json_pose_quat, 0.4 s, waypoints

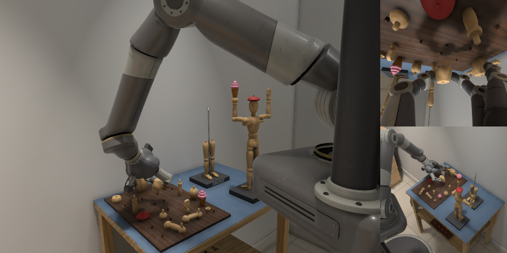R 569 264 94, 45 -51 -73, 78 63 4, 31, tips 0 -30 176, 30 100 175, 0 25 177, -30 105 172. Camera -278 472 454, 91 -36 -19, -37 -93 -3
{"arm": {"position": [0.569, 0.264, 0.094], "rotation": [0.339, 0.406, 0.837, -0.141], "gripper": 0.031, "thumb": [0.000, -0.030, 0.176], "index": [0.030, 0.100, 0.175], "middle": [0.000, 0.025, 0.177], "ring": [-0.030, 0.105, 0.172]}}

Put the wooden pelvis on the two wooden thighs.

{"arm": {"position": [0.585, 0.232, 0.182], "rotation": [0.337, 0.410, 0.835, -0.145], "gripper": 0.016, "thumb": [0.000, -0.018, 0.172], "index": [0.030, 0.099, 0.175], "middle": [0.000, 0.009, 0.172], "ring": [-0.030, 0.108, 0.170]}}
